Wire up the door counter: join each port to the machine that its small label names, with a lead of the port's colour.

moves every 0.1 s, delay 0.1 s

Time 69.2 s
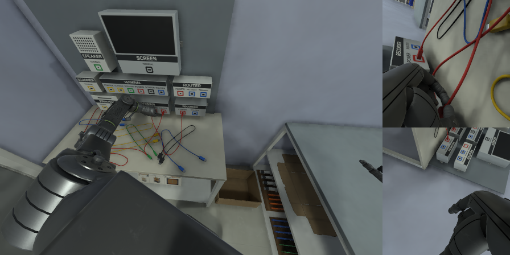C550 R635587283552542574418500557061t513489603i513589604m505537563r491534556l482533550e599607187 L438649400504587549400500509000t515470590i517456592m506463560r492466554l482468549e418594312 E530550

L500498499r500500498
L501496498t500496498i497504498m500500497r500500498l500500498
L501495499t500497499i497503499m500500497r500500498l500500498
L501496500
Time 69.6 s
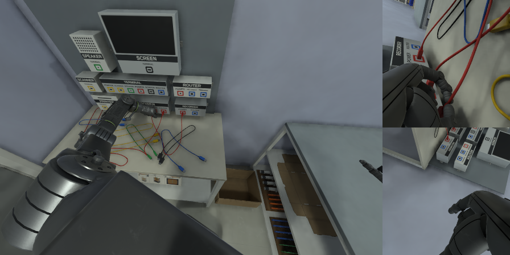C550 R635587283552542574418500557061t513489603i513589604m505537563r491534556l482533550e599607187 L438649400504587549400500509000t515470590i519457592m506463557r492466551l483467546e418594312 E530550

L501498502m500500499r500499499l500499499
L501499504t500496498i500505497
L501499505t500495498r499499499
L500499506t500494498i500506497m500500499r499499499l500499499
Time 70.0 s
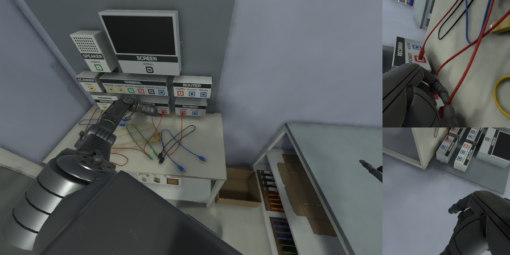C550 R635587283552542574418500557061t513489603i513589604m505537563r491534556l482533550e599607188 L438648401504587548400500509000t515470590i517456592m506463555r492465550l482466545e418593313 E530550

L500500506i501506497m500499499r500499498
L500500507t500493497i501507496l500499499
L500501508m500499499
L499501508l500500499
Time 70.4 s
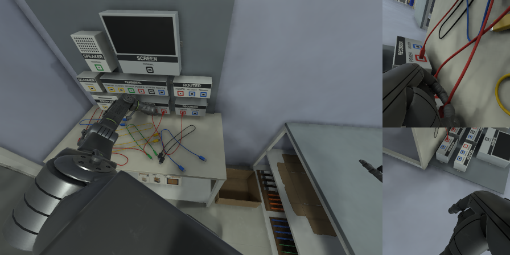C550 R635587283552542575418500557061t513489603i513589604m505537563r491534556l482533550e599607188 L438648402504587549400500509000t516470590i517457591m506462554r492464548l482465544e420593315 E530550

L500501508
hold
hold
hold
